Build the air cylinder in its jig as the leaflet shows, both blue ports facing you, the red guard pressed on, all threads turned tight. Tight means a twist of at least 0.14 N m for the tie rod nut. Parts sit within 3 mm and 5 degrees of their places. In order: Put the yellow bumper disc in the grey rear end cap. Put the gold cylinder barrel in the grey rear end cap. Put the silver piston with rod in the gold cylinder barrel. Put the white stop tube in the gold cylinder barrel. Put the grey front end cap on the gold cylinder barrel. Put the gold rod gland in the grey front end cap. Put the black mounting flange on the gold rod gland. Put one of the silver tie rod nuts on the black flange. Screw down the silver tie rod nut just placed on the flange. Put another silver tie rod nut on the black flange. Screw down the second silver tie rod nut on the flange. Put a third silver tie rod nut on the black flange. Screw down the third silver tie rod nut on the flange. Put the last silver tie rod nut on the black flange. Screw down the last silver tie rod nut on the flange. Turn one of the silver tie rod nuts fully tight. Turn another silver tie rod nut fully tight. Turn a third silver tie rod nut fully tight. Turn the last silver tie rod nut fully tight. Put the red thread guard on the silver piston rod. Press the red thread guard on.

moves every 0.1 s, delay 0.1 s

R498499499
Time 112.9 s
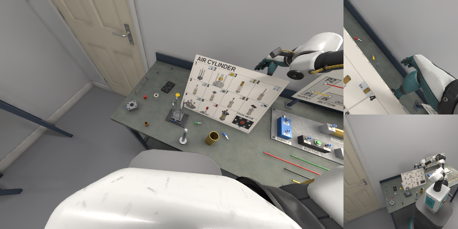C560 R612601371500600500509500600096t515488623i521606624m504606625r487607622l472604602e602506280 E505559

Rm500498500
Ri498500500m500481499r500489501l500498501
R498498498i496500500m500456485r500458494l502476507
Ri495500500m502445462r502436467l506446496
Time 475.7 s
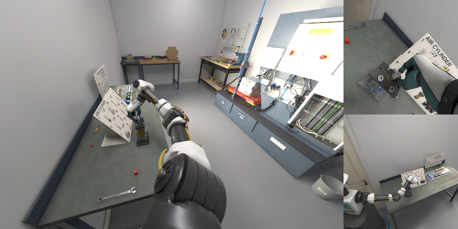C535 R440615408499600500412499453001t512534625i518556626m506545570r490542562l479540557e504577356 E426535

Rt504500499i498501500
Rt503497499i498504500
Rt503495500i499505500
Rt499497500i501503500
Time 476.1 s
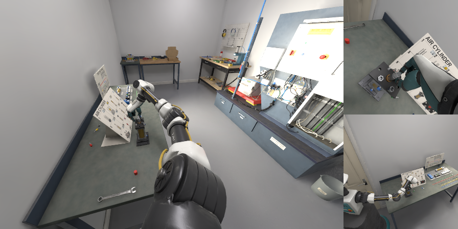C535 R440615408499600500412499453005t516531624i516558626m506545570r490542562l479540557e504577356 E426535

Rt493499500i506501500
Rt489503500i510497500
Rt488506500i510495500
Rt494507500i505494500
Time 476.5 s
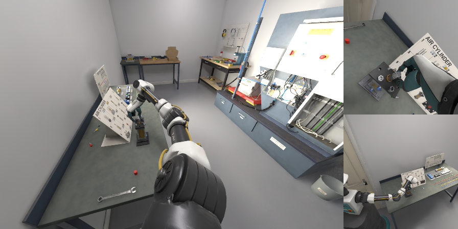C535 R440615408499600500412499453007t508531624i524559626m506545570r490542562l479540557e504577356 E426535

Rt502509499i499491498
Rt509511498i495488496
Rt510511498i494488496
Rt511507499i496493498
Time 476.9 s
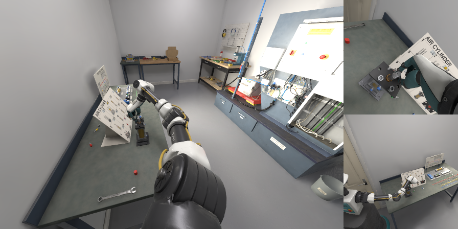C535 R440615408499600500412499453000t505538624i525551625m506545570r490542562l479540557e504577356 E426535

hold
Ri497492497
Rt510509497i497491496
Rt510510496i496491495
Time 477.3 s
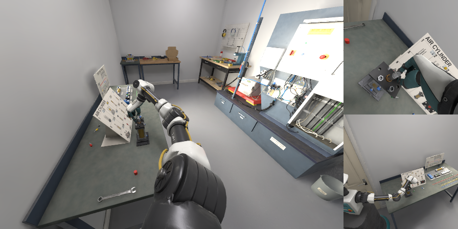C535 R440615408499600500412499453000t508535625i522553626m506545570r490542562l479540557e504577356 E426535

Rt510511496i497490495
Rt510512496
Rt508513496
hold
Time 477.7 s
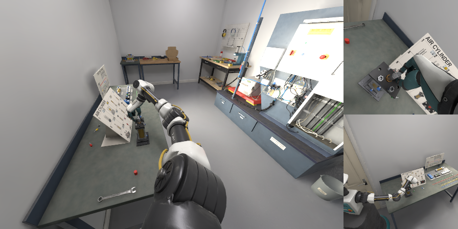C535 R440615408499600500412499453002t513533624i517556626m506545570r490542562l479540557e504577356 E426535

Rt503498500i499502500
Rt502495500i498505500
Ri499505500
Rt496498500i504503500
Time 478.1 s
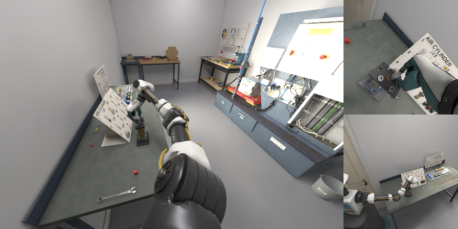C535 R440615408499600500412499453007t516530624i516559626m506545570r490542562l479540557e504577356 E426535

Rt491502500i509499500
Rt488505500i510495500
Rt491506500i507494500
Rt498508499i501492499
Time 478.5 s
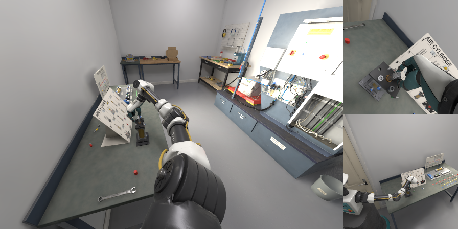C535 R440615408499600500412499453005t505532625i526558626m506545570r490542562l479540557e504577356 E426535

Rt506510498i496489497
Rt510512498i494487496
Rt511507499i496492498
Rt511507499i497493497
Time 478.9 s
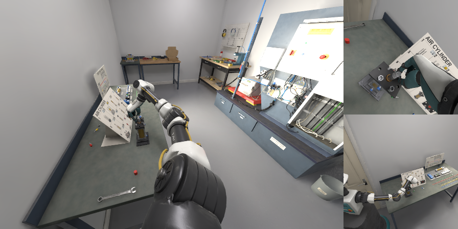C535 R440615408499600500412499453000t505538624i524551626m506545570r490542562l479540557e504577356 E426535

hold
Rt511509497i497492496
Ri496491496
Rt511510496
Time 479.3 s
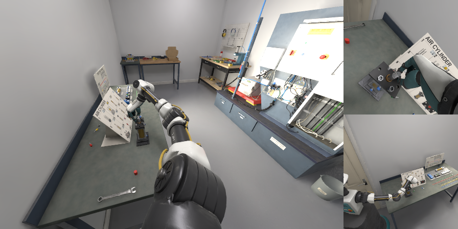C535 R440615408499600500412499453000t508536624i522553626m506545570r490542562l479540557e504577356 E426535

Rt511511496i497490496
hold
Rt510513496i499489496
Rt506499500i498502500
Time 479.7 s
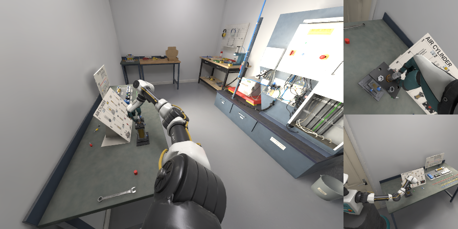C535 R440615408499600500412499453002t511533624i518555626m506545570r490542562l479540557e504577356 E426535

Rt505496500i498505500
Rt504496500i499505500
Rt499497500i502503500
Rt492500500i506501500
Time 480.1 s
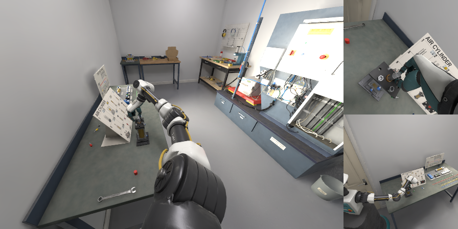C535 R440615408499600500412499453008t516529624i516560626m506545570r490542562l479540557e504577356 E426535

Rt488504500i510497500
Rt489506500i510495500
Rt496507499i505493499
Rt504509499i498491498
